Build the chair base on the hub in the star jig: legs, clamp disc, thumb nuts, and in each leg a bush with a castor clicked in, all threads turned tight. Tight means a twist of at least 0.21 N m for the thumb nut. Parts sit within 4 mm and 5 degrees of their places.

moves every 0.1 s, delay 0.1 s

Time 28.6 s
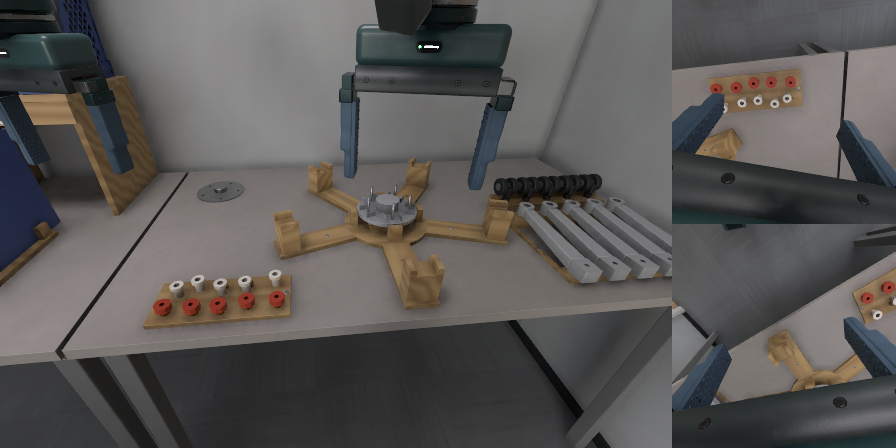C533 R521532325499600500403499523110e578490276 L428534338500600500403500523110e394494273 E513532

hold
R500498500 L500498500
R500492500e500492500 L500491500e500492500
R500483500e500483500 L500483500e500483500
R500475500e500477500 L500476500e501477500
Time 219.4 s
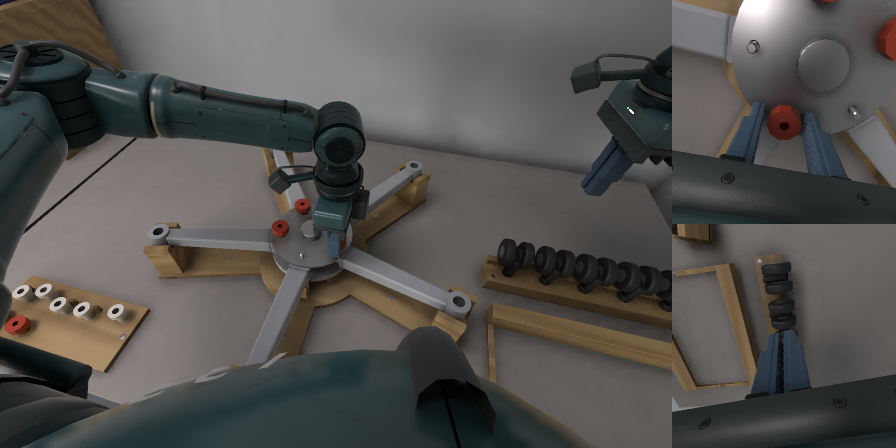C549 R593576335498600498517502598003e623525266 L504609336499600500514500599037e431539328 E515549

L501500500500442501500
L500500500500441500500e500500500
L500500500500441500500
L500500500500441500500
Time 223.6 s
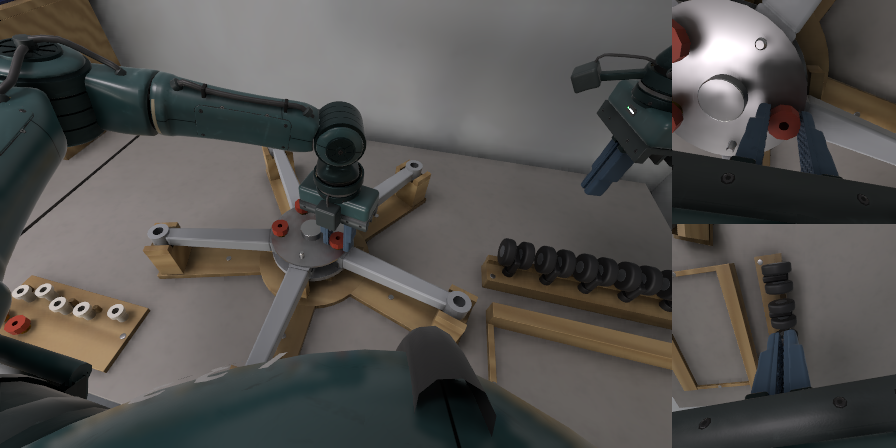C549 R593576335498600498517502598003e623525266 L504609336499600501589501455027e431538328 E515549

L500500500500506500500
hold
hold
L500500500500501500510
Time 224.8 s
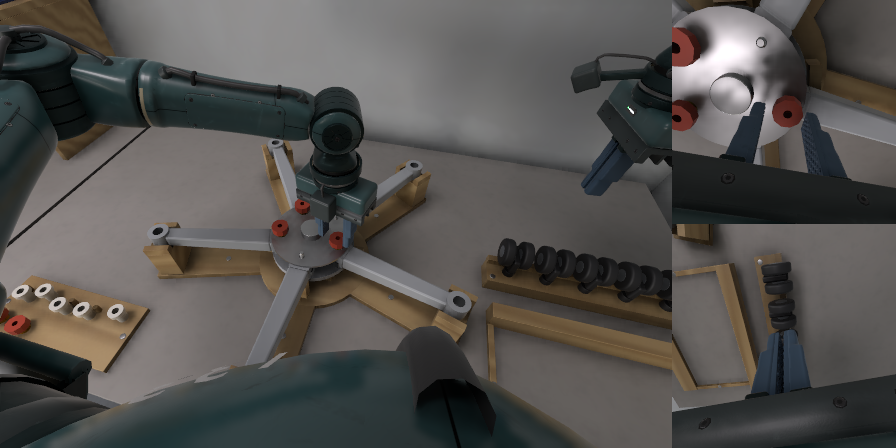C549 R593576335498600498517502598003e623525266 L502603336499600501587501451037e430536327 E515549

L441496490500453500500
L439500490499451500500
L439501490499451500500
L438501489500451500500
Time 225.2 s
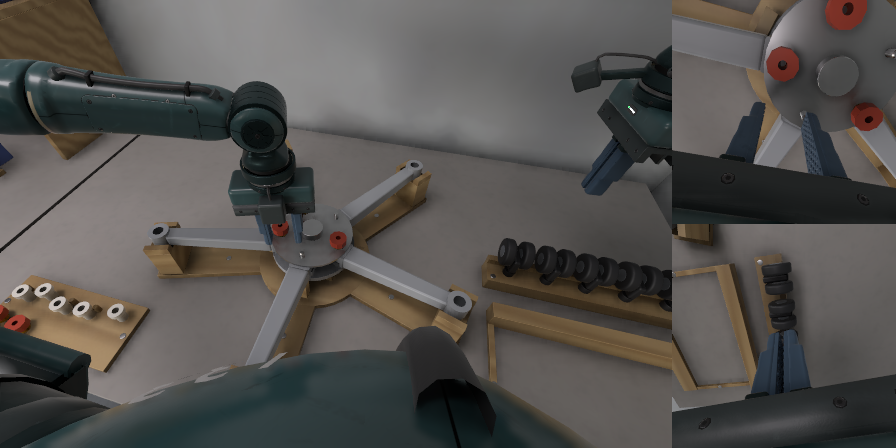C549 R593576335498600498517502598003e623525266 L478602332500600500599500514037e409534318 E515549

L438501489500451501500
L439501489499451501500
L439501490499450500500
L439501489500450500500
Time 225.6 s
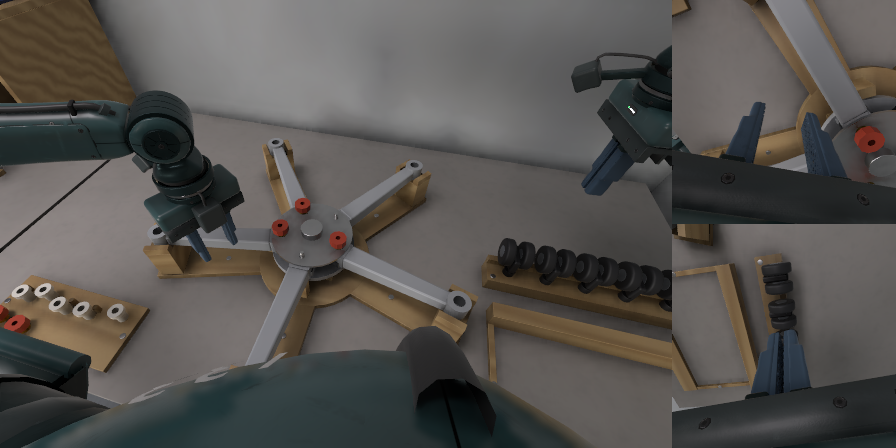C549 R593576335498600498517502598003e623525266 L453602327500600500566500575037e387536299 E515549

L438501487500450501500
L440501486500451501500
L439501486500451500500e485505438
L440501486500451500500e491509440
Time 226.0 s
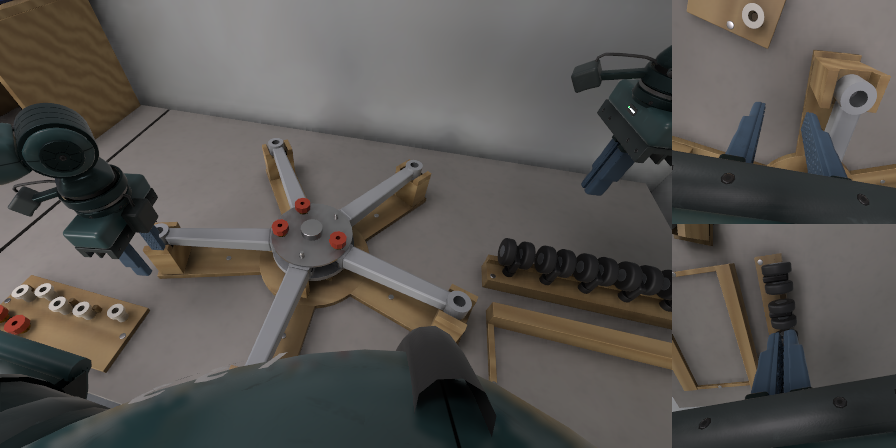C549 R593576335498600498517502598003e623525266 L427602322500600501500499600037e374538273 E515549

L439501485499450500500
L439501484499450501500
L440501483499452501500
L440501482500451501500e505505459
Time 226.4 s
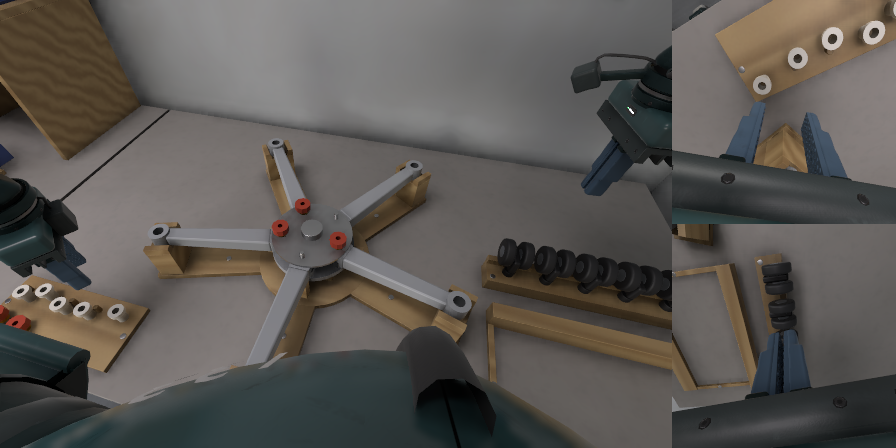C549 R593576335498600498517502598003e623525266 L402603315500600500434500575037e372541249 E515549

L441503483500452501500e506508466
L442509483500453501500
L452521486500461500500
L465532489500471500500
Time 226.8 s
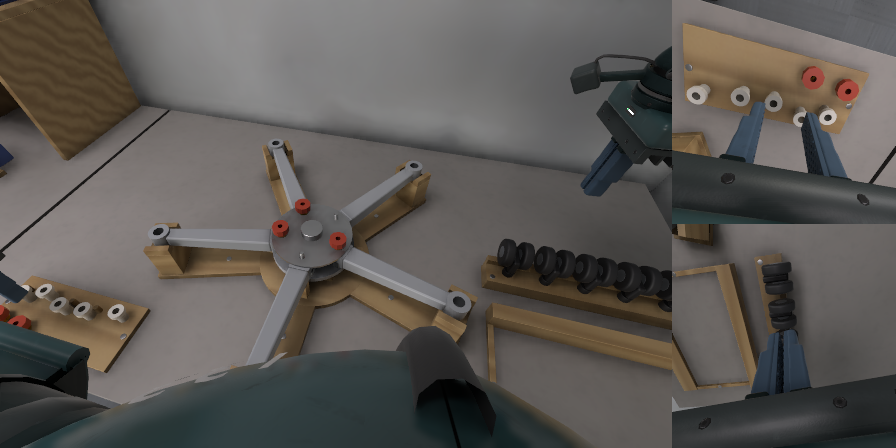C549 R593576335498600498517502598003e623525266 L378606308499600500401499517037e374544234 E515549

L481533494500484501500e501505498
L492527498500494501500
L499515500
hold
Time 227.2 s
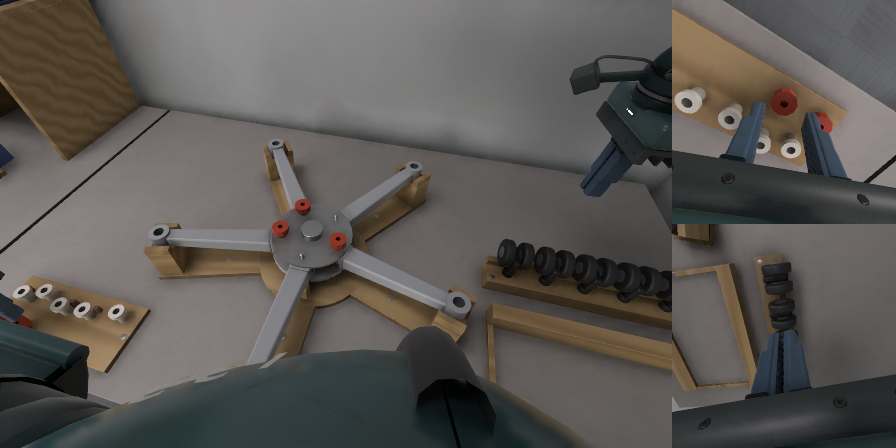C549 R593577335498600498517502598003e623526266 L371618306500600500400500497037e375545232 E515549

hold
hold
L500502500500509500500
L500506500500517500500
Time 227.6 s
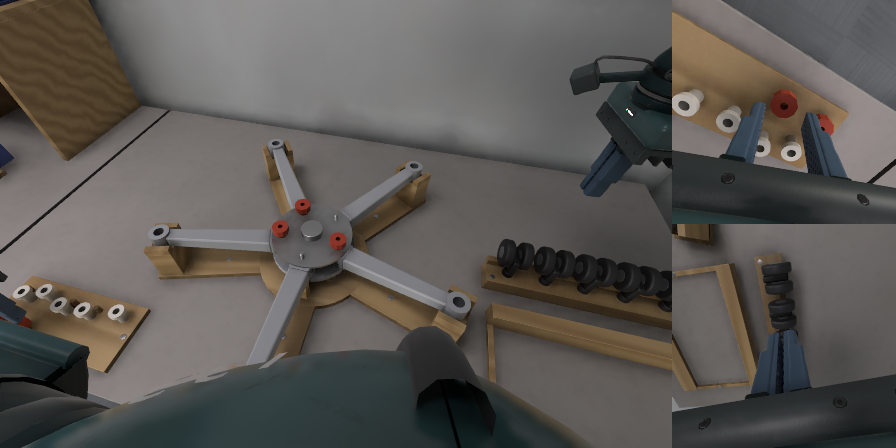C549 R593577335498600498517502598003e623526266 L371619306499600500400499498037e375545233 E515549

L500512500500517500500
L500517500500511500500
L500518500500505500500
L500516500e499503505
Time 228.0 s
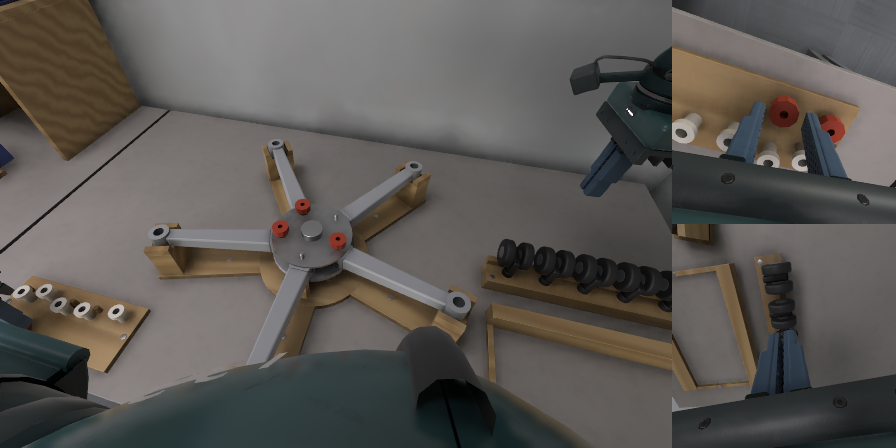C549 R593577335498600498517502598003e623526266 L371624306499600500402499518037e374545234 E515549

L500510500e500505501
L500504500500500500480e500502500
L500500500
hold
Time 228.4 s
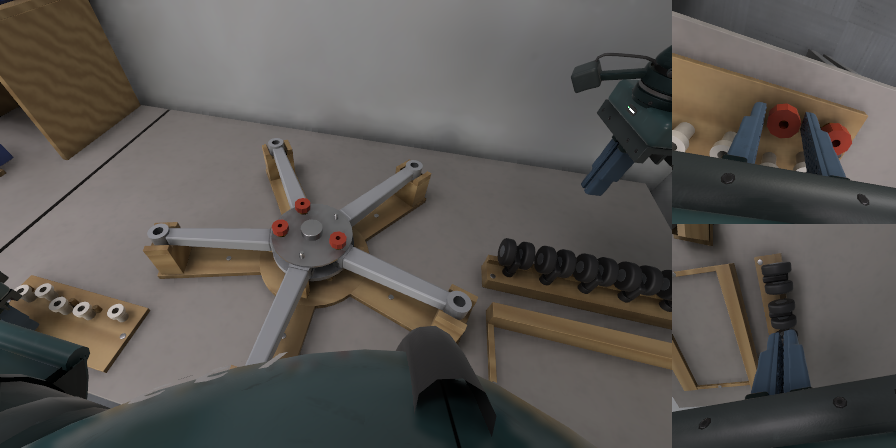C549 R593576335498600498517502598003e623525266 L371627305499600500402499519031e374545235 E515549

hold
hold
hold
L500487500
L501471501
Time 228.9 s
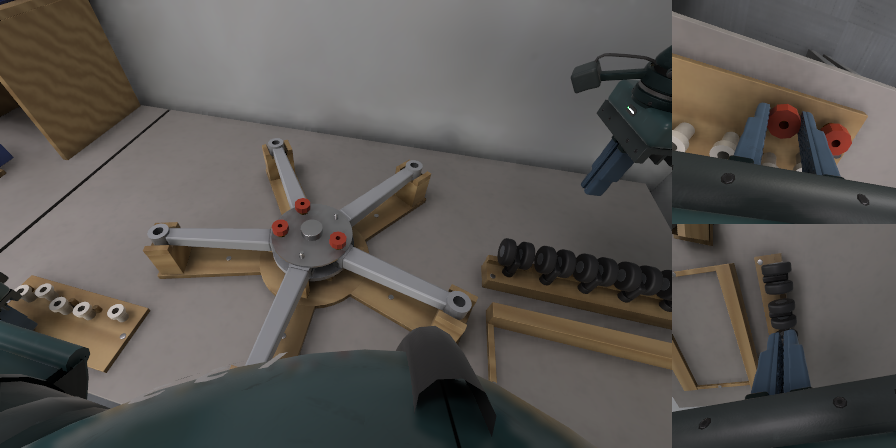C549 R593576335498600498517502598003e623525266 L371627305499600500402499519029e374545235 E515549

L505455502500498500500e502496490
L513448504500496500500e502500492
L528452509500490500500
L544464513500485500500
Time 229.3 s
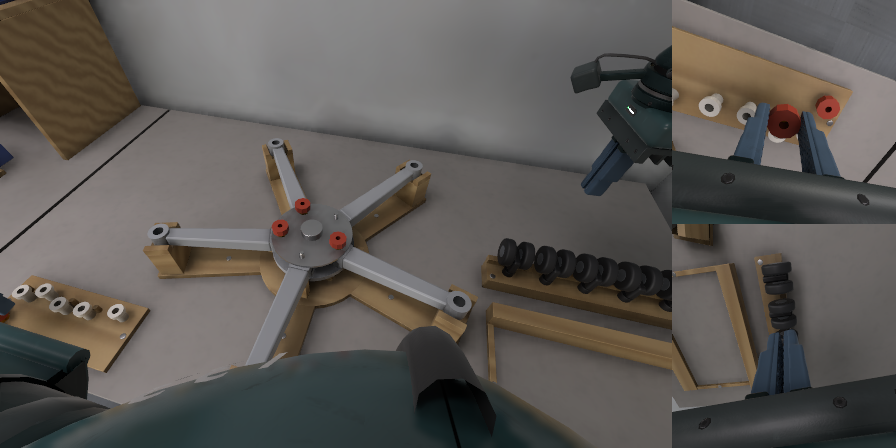C549 R593576335498600498517502598003e623525266 L375608307499600500401499515029e375544232 E515549

L555481517499481500500
L560493518499479499500e494500535
L562499519500478499500
L561500518501478499500
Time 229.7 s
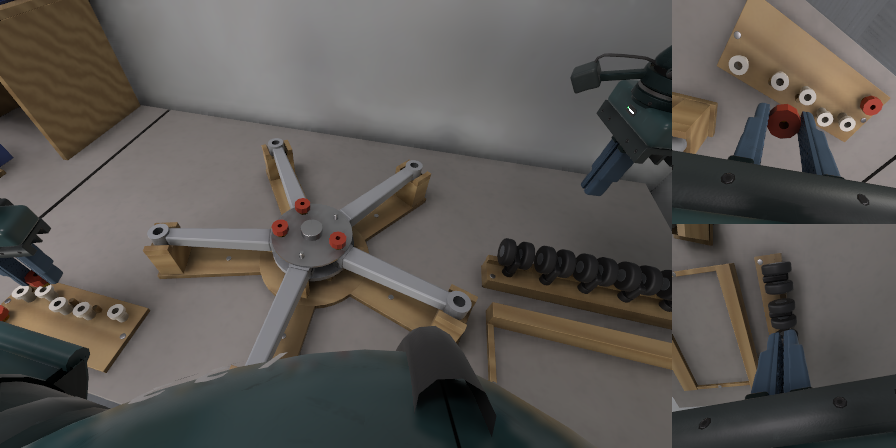C549 R593576335498600498517502598003e623525266 L397601314498600500401498487029e373543241 E515549

L562501517500478499500
L562500517500478499500
L562500516500478499500
L563500514500477500500
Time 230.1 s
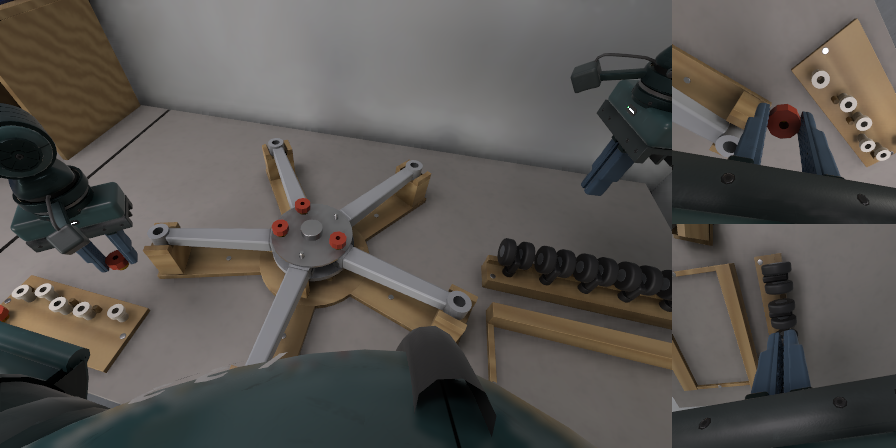C549 R593576335498600498517502598003e623525266 L423601321499600500409499458029e372540262 E515549

L563500512500477500500
Re500500500 L564500511501477499500e529489563
L563500509500478499500
L563499508500478500500
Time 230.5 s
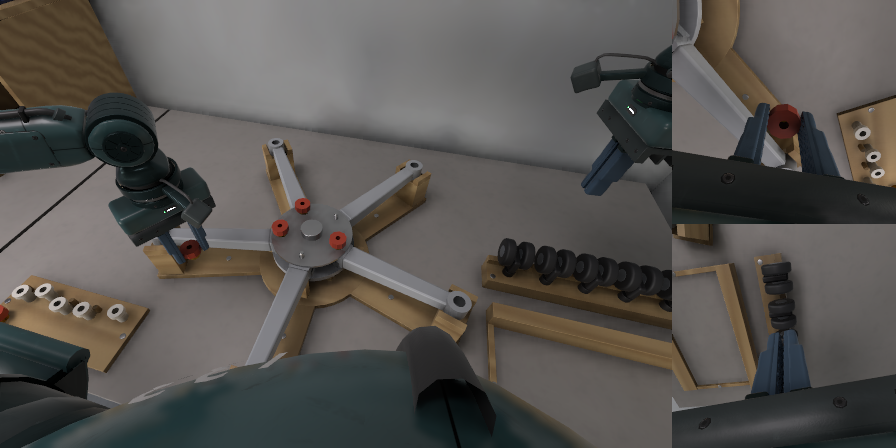C549 R593576335498600498517502598003e623525266 L449601326499600500427499431029e381536289 E515549

L563500506500478500500
L564500506501478499500
L559500506501479499500e550496539
L552501505501482499500e548497531
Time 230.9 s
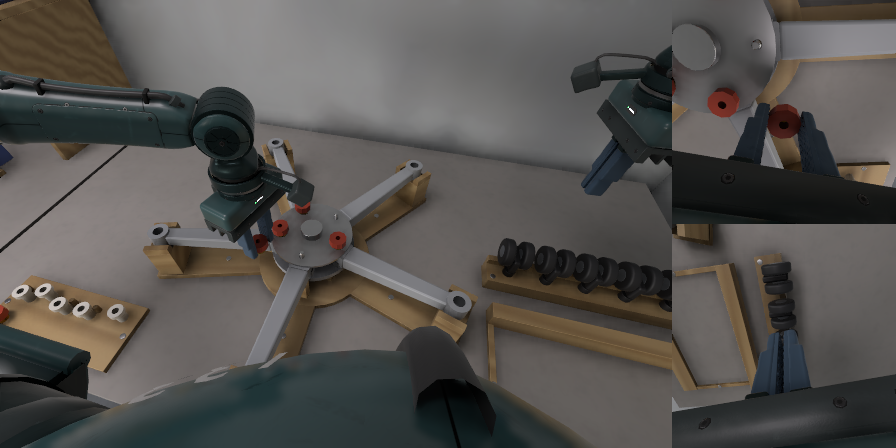C549 R593576335498600498517502598003e623525266 L475601329498600500452500412029e401534312 E515549

L535506504500487500500
L519511502500493499500
L506509501500497499500
hold
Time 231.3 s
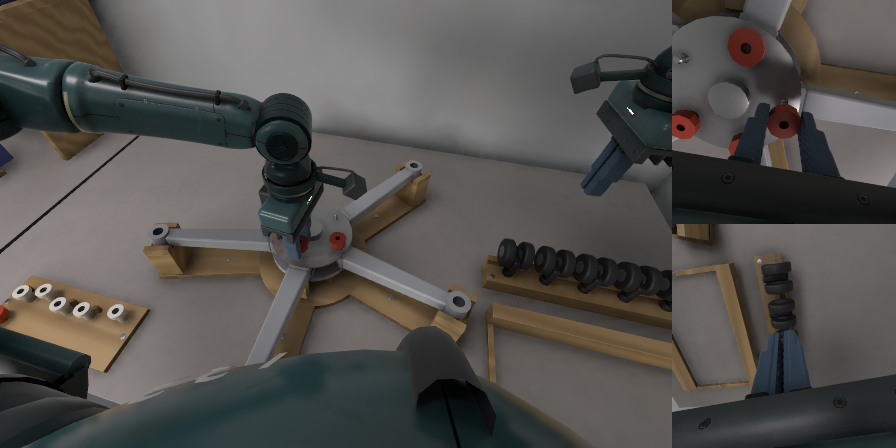C549 R593576335498600498517502598003e623525266 L488604330499600500466500406029e415534322 E515549

L500500500
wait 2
L500501500
L500502500
L500502500
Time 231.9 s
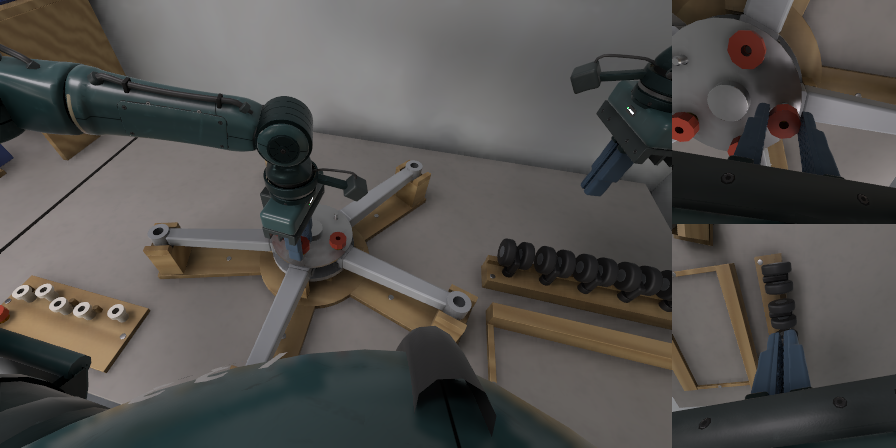C549 R593576335498600498517502598003e623525266 L488605330499600501466500406029e416535322 E515549

L500503500
L500504500
L500505500
L500506500
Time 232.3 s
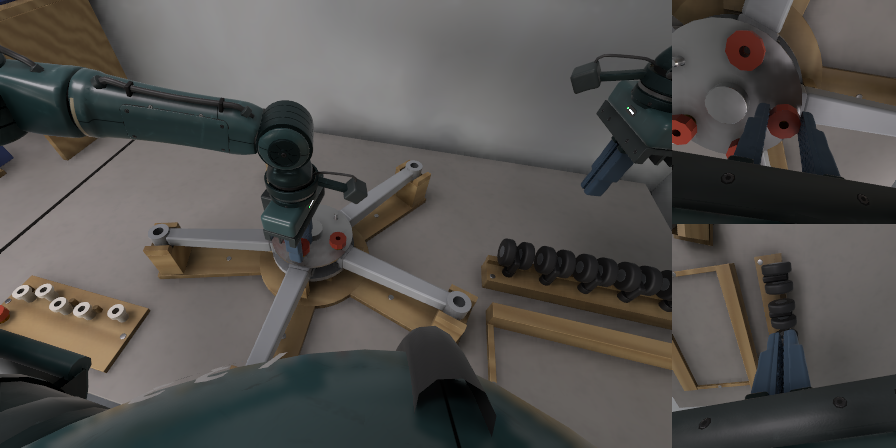C549 R593576335498600498517502598003e623525266 L488606330499600501466500406029e416535322 E515549

L500506500
L500504500
L500503500
L500500500
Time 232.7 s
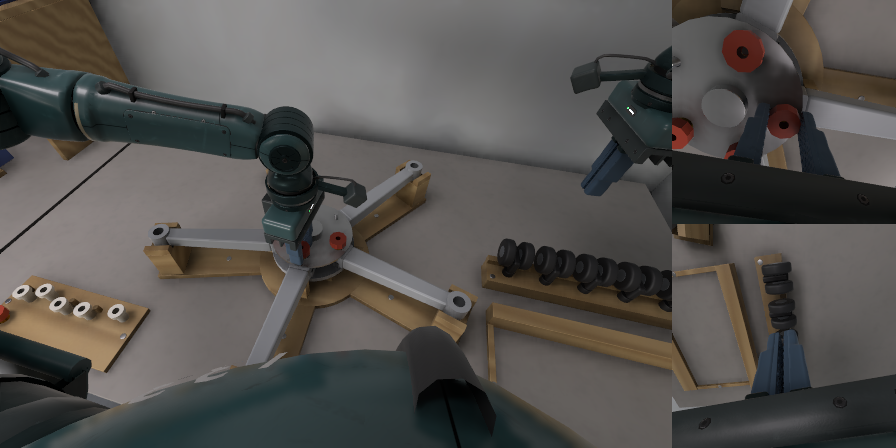C549 R593576335498600498517502598003e623525267 L488608330499600500466500406029e416536322 E515549

hold
hold
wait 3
L500500500500524500500
L500500500500549500500
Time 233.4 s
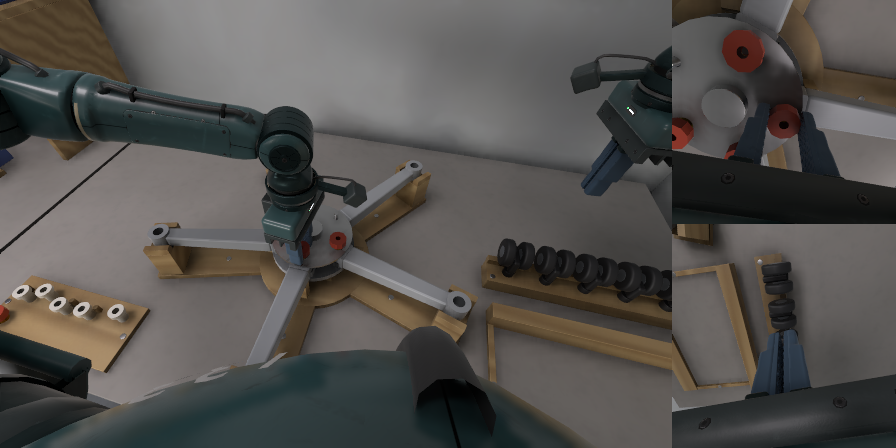C549 R593576335498600498517502598003e623525266 L488608330499600500464500407029e416536322 E515549

L500500500500560500500e500498500
L500500500500561500500
L500500500500561500500e499495500
L499500500500561500500
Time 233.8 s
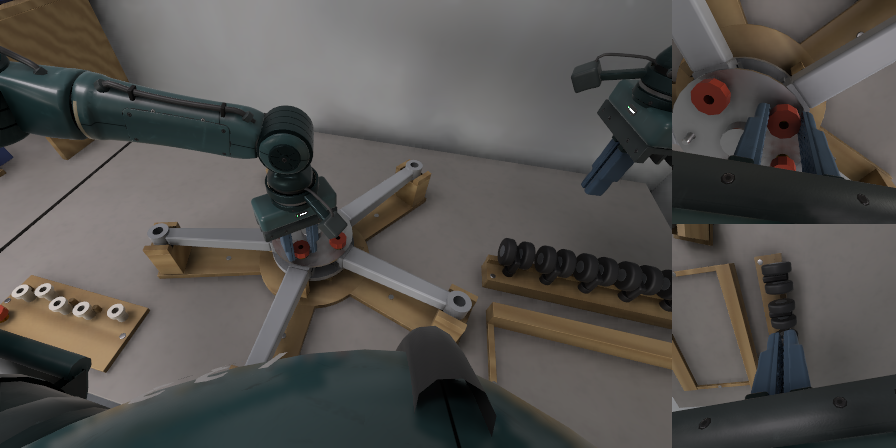C549 R593576335498600498517502598003e623525266 L488607330499600501406499465029e416536322 E515549

L499500500500561500500
L499500500500562500500e498498499
L499500500500561500500
L499500500499562500500
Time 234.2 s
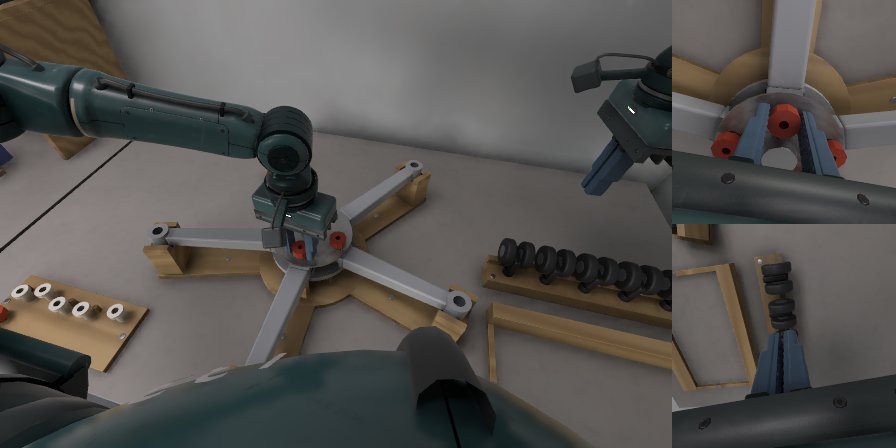C549 R593575335498600498517502598003e623525266 L488607330499600501413499549029e416534322 E515549

L499500501499561500500e501497501
L499500501500562500500
L499500501500561500500
L499500501499560500500e502499500
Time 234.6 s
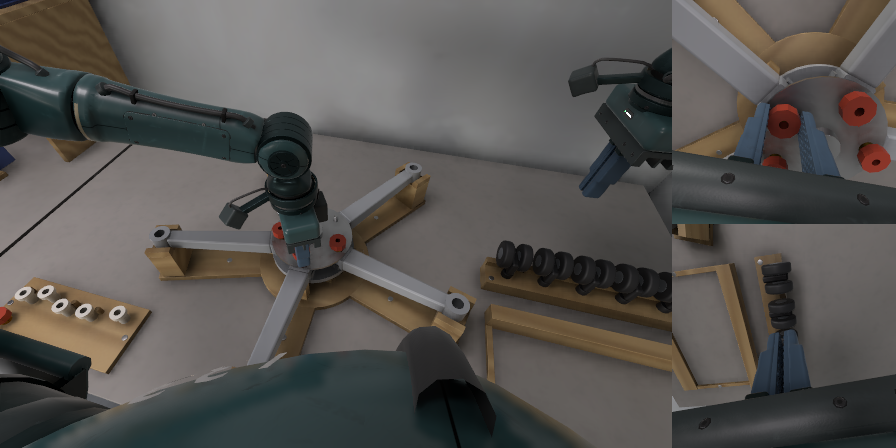C549 R593578335498600498517502598003e623526267 L488609330499600501482499598029e416535322 E515549

L500500501500561500500
L500500501500562500500
L500500501500561500500e503496501
L500500501500561500500
